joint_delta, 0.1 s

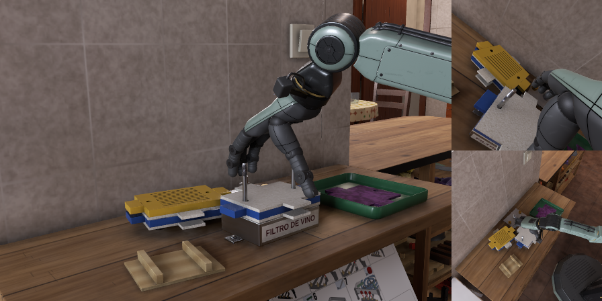R joints -50 8 99 -17 -74 28, 462 396 79, 0 0 -100, 93 38 0, 115, tips 18 -35 135, 28 146 135, 5 145 137, -17 142 135. Torso joints 749. Camera -241 657 286, 95 -25 -19, -26 -96 -3

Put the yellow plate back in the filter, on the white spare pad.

R496527516500452500499t501501501i500500499m500501499r500503498
